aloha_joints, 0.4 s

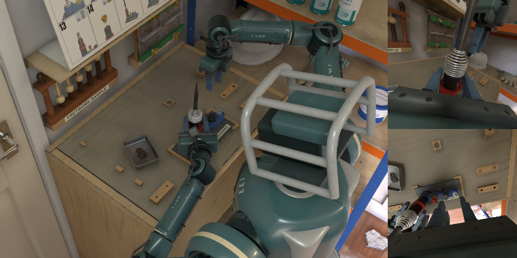R joints 115 59 -107 100 -76 93 38, 454 -309 1074, -1 0 -100, 2 -100 0, 36. L joints 38 8 -72 110 -17 -45 53, 430 -182 1026, 68 -73 -9, -73 -68 0, 46. Torso joints 419. Base. Camera -122 599 2101, 38 -53 -76, -79 -61 4
[0.664, 0.138, -1.257, 1.919, -0.305, -0.778, 0.933, 0.42, 2.012, 1.029, -1.870, 1.745, -1.327, 1.620, 0.670, 0.32, 0.419, 0.000, 0.000, 0.000]

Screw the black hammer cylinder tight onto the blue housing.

[0.551, -0.292, -1.348, 1.597, -0.935, -1.515, 1.180, 0.42, 2.012, 1.028, -1.870, 1.745, -1.328, 1.619, 0.672, 0.32, 0.420, 0.000, 0.000, 0.000]
